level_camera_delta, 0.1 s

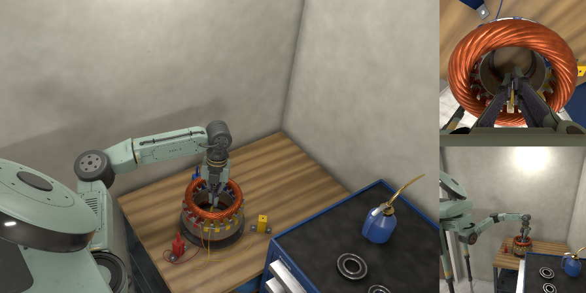R 32 1076 938, -2 99 -11, 99 0 -15, 2. Base. Camera 1989, 3 67 74, 100 -5 0

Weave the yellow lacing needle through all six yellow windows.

R500500510501486500498
